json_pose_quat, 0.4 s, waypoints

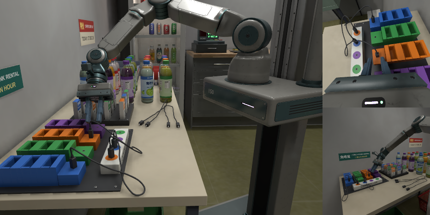R 614 -78 86, 23 60 -76, 91 -41 -5, 25. Base. Camera 706 686 357, -38 -87 -30, -92 40 0
{"arm": {"position": [0.614, -0.078, 0.086], "rotation": [0.206, -0.794, -0.502, -0.275], "gripper": 0.025}, "base": [0.000, 0.000, 0.000]}

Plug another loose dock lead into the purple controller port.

{"arm": {"position": [0.576, -0.093, 0.102], "rotation": [0.295, -0.874, -0.334, -0.195]}}
